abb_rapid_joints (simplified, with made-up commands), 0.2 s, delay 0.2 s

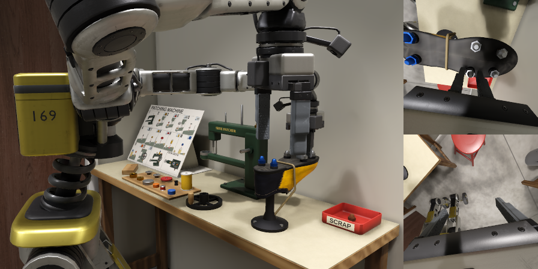R joints 6 107 15 123 -65 97 -144, 302 -354 327, 0 0 -100, 0 -100 0, 110. L joints 90 8 -89 47 -91 91 -27, 584 76 192, 0 0 -100, 92 40 0, 27. Torso joints 384. Base. Camera 69 -850 426, 22 96 -17, 97 -23 -1
T_ROB_R: MoveAbsJ [5.6,106.8,14.9,122.7,-64.6,97.4,-144.2], v10, fine, tool0;
T_ROB_R: g_MoveTo 110.0;
T_ROB_L: MoveAbsJ [89.9,7.6,-88.9,46.7,-90.9,90.8,-27.4], v10, fine, tool0;
T_ROB_L: g_MoveTo 26.9;
Set_torso [384.0];
Set_base [0.0,0.0,0.0];

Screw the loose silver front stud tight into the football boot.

T_ROB_L: MoveAbsJ [89.8,7.6,-88.7,46.6,-91.0,90.9,21.9], v10, fine, tool0;
